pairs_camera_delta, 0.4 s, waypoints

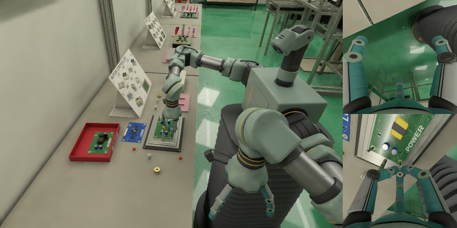R 1 77 1105, -2 81 59, 99 9 -9, 8, tips 0 -12 146, 10 5 146, -11 6 146. L 169 217 563, -1 79 61, -5 -61 79, 142, tips 0 82 147, 71 -41 147, -71 -41 147. Base. Camera 823, 1 -79 -61

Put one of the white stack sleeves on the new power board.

R: position x=+0 y=+9 z=+6 rotation rx=+1.0 ry=+0.1 rz=-0.2 grip=-8 thumb thumb_x=+0 thumb_y=+12 thumb_z=-6 index index_x=-17 index_y=-7 index_z=-9 middle middle_x=+17 middle_y=-11 middle_z=-11 | L: position x=+0 y=+0 z=+0 rotation rx=+0.0 ry=+0.0 rz=+0.0 | base forward=+0 left=+0 turn_left=-0.1
